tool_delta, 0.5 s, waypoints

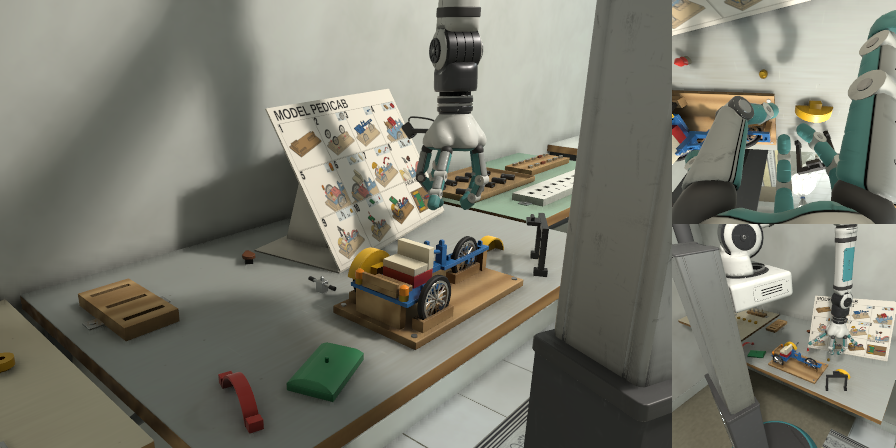R 205 281 981, 2 100 -9, 99 -4 -14, 33, tips 0 -25 147, 112 -36 130, 15 20 147, -15 20 146, -113 -37 129. Base. Camera 388, 0 31 95, 100 0 0

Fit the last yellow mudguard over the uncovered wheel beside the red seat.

R552530509492503571501i502499498m500500500r500500500l500500500 B500500500
